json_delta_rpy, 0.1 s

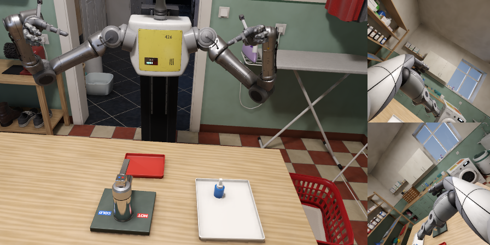R 507 -389 461, 48 87 -13, 88 -47 10, 104, tips 9 -10 133, 25 112 135, 7 113 135, -11 113 131. L 570 281 488, 66 -75 -6, -70 -57 -43, 104, tips 9 10 133, 25 -112 135, 6 -113 135, -11 -113 131. Base. Camera 1602 -23 773, -85 9 -52, 8 100 6

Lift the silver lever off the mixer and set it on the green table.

{"right": {"position": {"x": 1.7, "y": -0.2, "z": -0.7}}, "left": {"position": {"x": 1.7, "y": -0.2, "z": -0.7}}, "base": {"forward": 19.9, "left": -1.7, "turn_left": 1.7}}
